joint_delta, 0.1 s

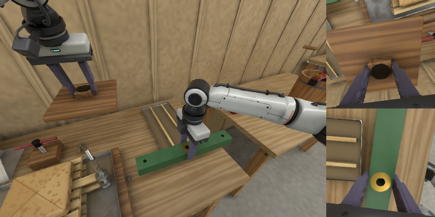R joints 84 27 -87 96 84 -91 139, 462 -91 853, 0 0 -100, -94 -34 0, 50. L joints 130 43 -111 94 -77 88 -117, 530 256 1082, 30 9 -95, -28 96 0, 50. Torso joints 315. Base. Head 0 38. Camera 157 0 1296, 79 0 -62, 0 -100 0

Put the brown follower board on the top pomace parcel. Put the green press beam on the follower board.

R502501501503501499502490 L502500502503500501503490 B499500499
